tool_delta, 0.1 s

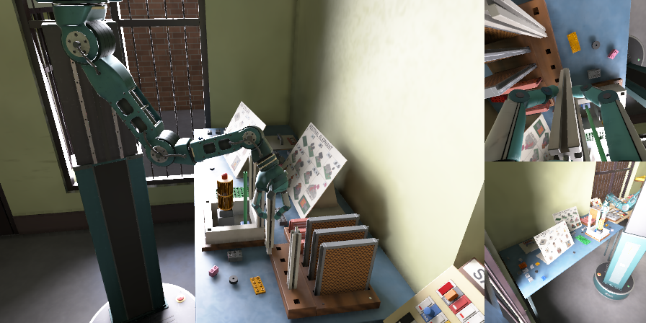R 83 587 831, 0 100 0, -81 0 59, 22, tips 0 -21 151, 17 10 151, -15 9 150. Base. Camera 1565, 0 44 90, 100 1 0

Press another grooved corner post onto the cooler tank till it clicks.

R494553487499500500485t500523487i474483481m523486483 B500500500
